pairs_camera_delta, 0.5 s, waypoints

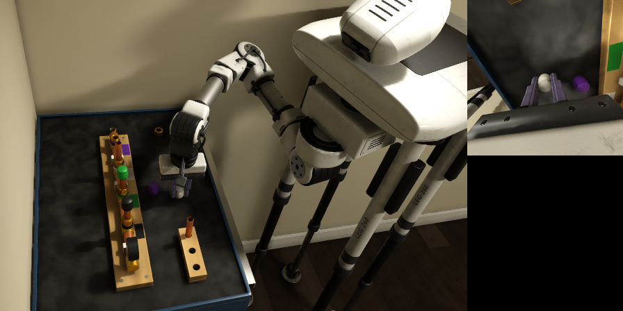R -143 96 1186, -16 71 68, -96 5 -28, 23. Base. Camera 923, 15 -71 -69

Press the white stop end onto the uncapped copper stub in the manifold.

position x=-29 y=-75 z=-56 rotation rx=+2.3 ry=-11.0 rz=-10.5 grip=-22 | base forward=+0 left=+0 turn_left=+0.0
